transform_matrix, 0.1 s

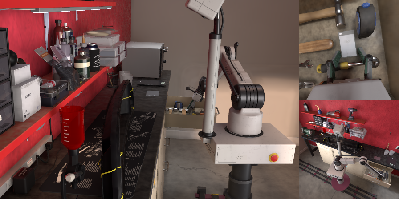R 887 122 750, 7 43 -90, 99 -16 0, 59. Base. Camera -1577 608 1528, 96 -7 -27, -7 -100 3
matrix: 0.140 0.988 0.068 0.887 0.889 -0.156 0.432 0.122 0.437 0.001 -0.899 0.750; gripper: 0.059
base: 0.000 0.000 0.000

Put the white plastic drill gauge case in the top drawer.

matrix: 0.138 0.988 0.070 0.887 0.889 -0.155 0.431 0.122 0.437 0.003 -0.899 0.750; gripper: 0.065
